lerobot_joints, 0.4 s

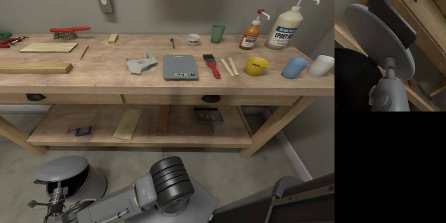R joints -62 104 -26 40 109 -86 83, 568 325 464, 81 -56 17, -42 -35 84, 40. Torso joints 200. Base. Camera -8 94 1253, 44 -49 -75, -74 -67 0
{"j1.pos": -61.8, "j2.pos": 104.4, "j3.pos": -25.5, "j4.pos": 40.1, "j5.pos": 109.3, "j6.pos": -85.6, "j7.pos": 82.8, "grip.pos": 100, "t1.pos": 200.5, "forward.pos": 0.0, "left.pos": 0.0, "turn_left.pos": 0.0}

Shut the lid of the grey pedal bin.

{"j1.pos": -64.8, "j2.pos": 103.5, "j3.pos": -22.2, "j4.pos": 39.4, "j5.pos": 105.5, "j6.pos": -75.0, "j7.pos": 82.3, "grip.pos": 100, "t1.pos": 200.4, "forward.pos": 0.0, "left.pos": 0.0, "turn_left.pos": 0.0}
